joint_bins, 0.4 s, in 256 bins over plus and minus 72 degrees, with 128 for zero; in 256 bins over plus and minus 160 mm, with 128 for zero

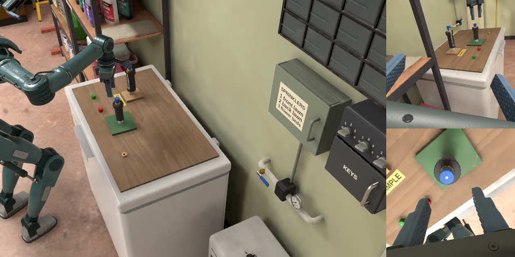R joints 61 99 -53 104 -84 97 57, 325 -521 196, 0 0 -100, -77 -64 0, 54. L joints 25 38 7 98 -57 89 -78, 438 229 278, 7 -99 -7, -91 -4 -41, 110. Torso joints 341. Base. Camera -461 -1615 1142, 57 48 -66, 65 -76 1

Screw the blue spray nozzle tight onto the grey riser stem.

140 137 130 148 139 137 142 186 128 128 128 128 128 128 128 255 128 128 128 128
